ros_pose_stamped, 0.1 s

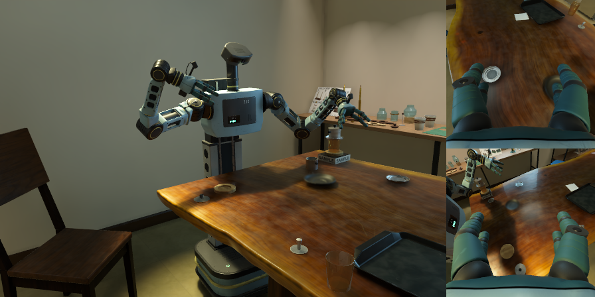R 407 -291 468, 26 84 -48, 94 -34 -9, 112, tips 19 -66 131, 19 66 131, -19 66 131, -19 -66 131. L 466 444 270, 79 -26 -55, -30 -95 1, 112, tips 19 66 131, 19 -66 131, -19 -66 131, -19 66 131. Base. Camera 1688 -889 609, -87 43 -25, 46 89 -5
right_pose: {position: {x: 0.4066, y: -0.2906, z: 0.4681}, orientation: {x: -0.717, y: -0.475, z: -0.394, w: 0.325}}
right_gripper: {position: 0.1117}
right_thumb: {thumb_x: 0.0186, thumb_y: -0.0658, thumb_z: 0.1312}
right_index: {index_x: 0.0186, index_y: 0.0657, index_z: 0.1312}
right_middle: {middle_x: -0.0186, middle_y: 0.0657, middle_z: 0.1312}
right_ring: {ring_x: -0.0186, ring_y: -0.0657, ring_z: 0.1312}
left_pose: {position: {x: 0.4655, y: 0.4442, z: 0.2702}, orientation: {x: 0.870, y: -0.133, z: 0.468, w: 0.075}}
left_gripper: {position: 0.1117}
left_thumb: {thumb_x: 0.0186, thumb_y: 0.0661, thumb_z: 0.1311}
left_index: {index_x: 0.0186, index_y: -0.0661, index_z: 0.1310}
left_middle: {middle_x: -0.0186, middle_y: -0.0661, middle_z: 0.1310}
left_ring: {ring_x: -0.0186, ring_y: 0.0661, ring_z: 0.1311}
base: {forward: 0.0000, left: 0.0000, turn_left: 0.000}

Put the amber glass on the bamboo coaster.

right_pose: {position: {x: 0.4068, y: -0.2907, z: 0.4680}, orientation: {x: -0.717, y: -0.475, z: -0.394, w: 0.325}}
left_pose: {position: {x: 0.5033, y: 0.4753, z: 0.2162}, orientation: {x: 0.890, y: -0.079, z: 0.447, w: 0.038}}
left_thumb: {thumb_x: 0.0186, thumb_y: 0.0661, thumb_z: 0.1310}
left_index: {index_x: 0.0186, index_y: -0.0662, index_z: 0.1310}
left_middle: {middle_x: -0.0186, middle_y: -0.0662, middle_z: 0.1310}
left_ring: {ring_x: -0.0186, ring_y: 0.0662, ring_z: 0.1310}
